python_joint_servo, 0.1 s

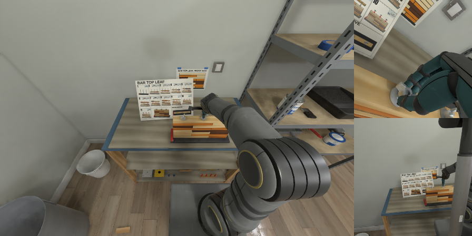R joints -21 0 -17 118 -31 29 47, 496 2 228, 5 0 -100, 94 -34 5, 10, tips 13 25 105, 18 48 106, 4 47 105. Torso joints 590. Base. Head 0 47. Camera 19 159 712, 68 0 -73, 0 -100 0
arm.servo_j([-0.374, -0.007, -0.294, 2.053, -0.546, 0.510, 0.828])
arm.gripper.move(0.010)
arm.move_thumb(0.013, 0.025, 0.105)
arm.move_index(0.018, 0.048, 0.106)
arm.move_middle(0.004, 0.047, 0.105)
torso.move(0.590)
base.move(0.000, 0.000, 0.000)
head.move(0.000, 0.819)

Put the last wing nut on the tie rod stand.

arm.servo_j([-0.372, 0.000, -0.295, 2.067, -0.561, 0.490, 0.847])
arm.gripper.move(0.000)
arm.move_thumb(0.013, 0.030, 0.103)
arm.move_index(0.018, 0.044, 0.105)
arm.move_middle(0.004, 0.045, 0.104)
